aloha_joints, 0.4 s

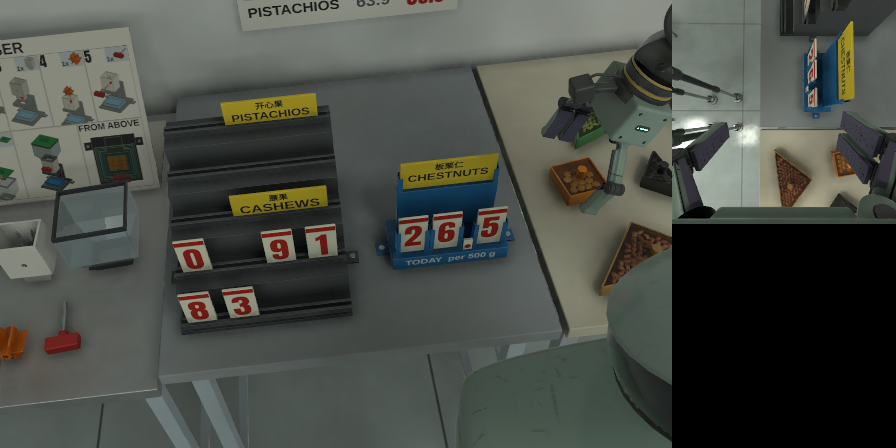R joints 82 103 -53 110 -46 102 -42, 564 -74 271, 2 38 -92, 100 -4 0, 120. Torso joints 593. Base. Camera -4 275 945, 62 -4 -78, -14 -99 -5
[1.433, 1.793, -0.922, 1.922, -0.795, 1.787, -0.735, 1.00, 0.593, 0.000, 0.000, 0.000]

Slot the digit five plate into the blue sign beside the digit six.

done
